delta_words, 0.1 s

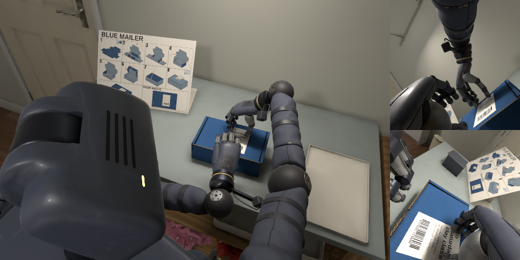R 166 704 736, 0 100 0, -87 0 50, 44, tips 15 17 125, 21 74 125, 3 77 127, -13 75 121, -28 76 109. L 118 661 603, 6 59 81, -23 80 -56, 43, tips 15 -18 125, 21 -76 125, 4 -76 125, -13 -74 121, -28 -78 110. Base. Camera 1601, 1 69 72, 100 -1 0

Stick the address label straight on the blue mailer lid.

R left 7 up 7 near 25 cw 3 close 3t500502500i500501500m501498499r500500500l500500500 L left 21 up 13 near 4 tipaway 0 open 9t500505500i500496500m500495500r500493500l500495500
